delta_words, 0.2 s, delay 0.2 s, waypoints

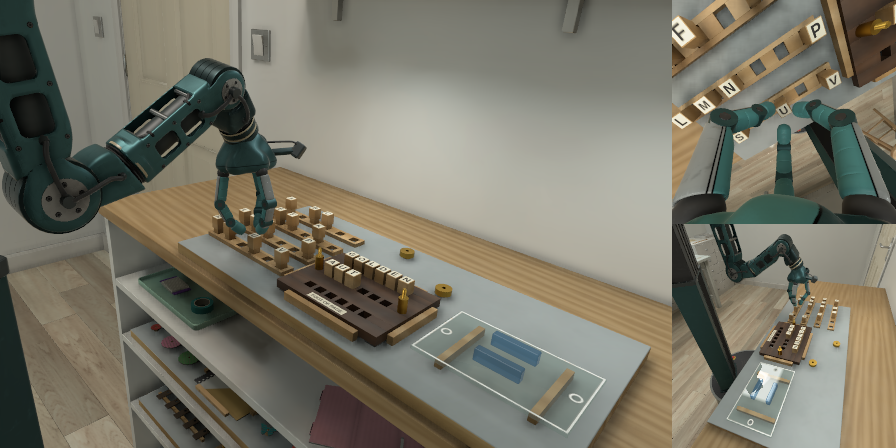R -123 321 772, 12 98 -13, -25 -9 -96, 25, tips 0 -21 153, 18 10 152, -18 11 153. Base. Camera 402, 2 37 93, 100 -6 0

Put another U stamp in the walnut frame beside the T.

R right 1 down 5 tipaway 0 open 1i500500500m500500500 B500500501
